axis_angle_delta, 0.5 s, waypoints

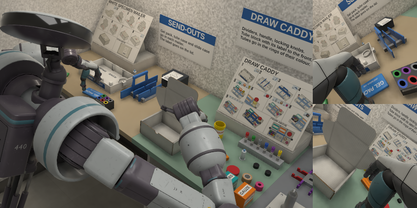R 631 -181 995, 7 2 -100, 98 16 7, 81, tips 21 7 153, 30 108 155, 6 109 154. L 621 516 931, 3 1 -100, -99 -16 -3, 78, tips 21 -9 153, 30 -107 154, 5 -107 154. Base. Camera -387 -864 1963, 62 55 -56, 70 -71 7

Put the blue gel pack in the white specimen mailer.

right position: 0.0 0.0 0.0; gripper: 8.1; thumb: 0.0 0.0 0.0; index: 0.0 -0.1 0.0; middle: 0.0 0.0 0.0
left position: 0.3 -0.6 -6.2; rotation: 0.99 0.01 -0.15 0.1; gripper: 9.6; thumb: 0.0 0.9 0.0; index: 0.0 -0.9 0.0; middle: 0.0 -0.8 0.0
base: 0.0 0.0 0.0
